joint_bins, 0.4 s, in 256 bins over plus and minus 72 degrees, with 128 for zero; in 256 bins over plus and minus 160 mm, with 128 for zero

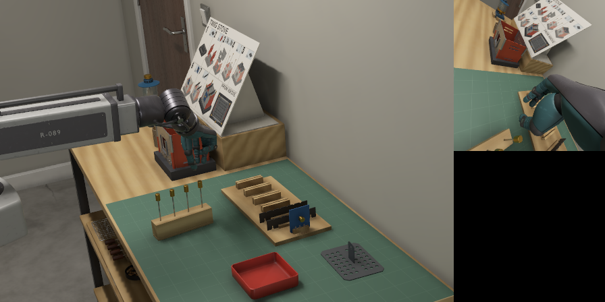R joints 22 87 28 29 -61 -53, 617 -134 157, 1 0 -100, 92 39 1, 24, tips 15 28 122, 24 67 123, 6 67 123, -8 31 78, -18 32 71. Torso joints 706. Base. Camera -550 -1551 964, 61 68 -39, 71 -69 -9

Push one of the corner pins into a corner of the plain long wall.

137 127 126 134 119 112 66 128 128 128 128 128 128 128 128 128 128 128 128 128 128 128 128 128 128 128
